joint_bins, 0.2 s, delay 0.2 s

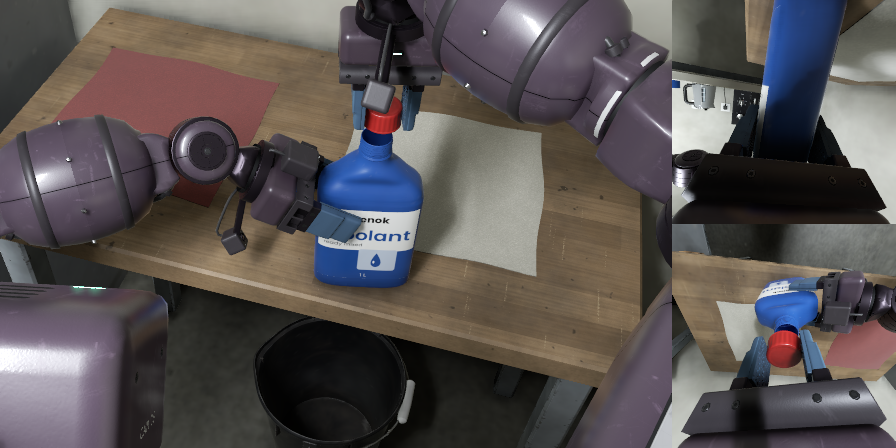R joints 110 44 -69 80 -89 95 -136, 748 -57 1019, 1 -1 -100, -28 96 -1, 38. L joints 73 41 -51 86 101 -35 -44, 743 -28 876, 21 -89 -42, 97 23 -1, 57. Torso joints 142. Camera 129 -145 1519, 67 14 -73, 26 -96 5

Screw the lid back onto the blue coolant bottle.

128 128 128 127 128 128 128 82 128 128 128 128 128 128 128 137 128
